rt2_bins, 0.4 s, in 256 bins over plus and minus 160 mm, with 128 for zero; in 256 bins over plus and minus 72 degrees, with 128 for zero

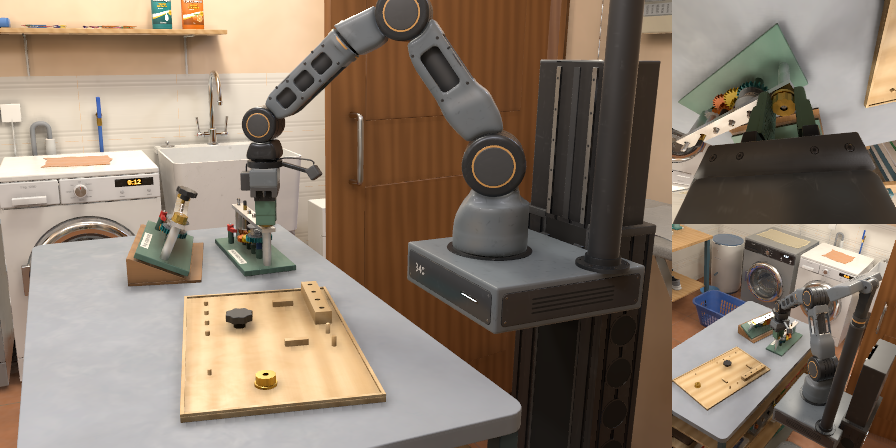R 424 -253 116, 0 0 -100, 35 94 0, 26. Base. Camera 804 1060 439, -36 -90 -24, -93 38 0

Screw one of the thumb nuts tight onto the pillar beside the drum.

0 128 128 128 128 128 128 153 128 128 128
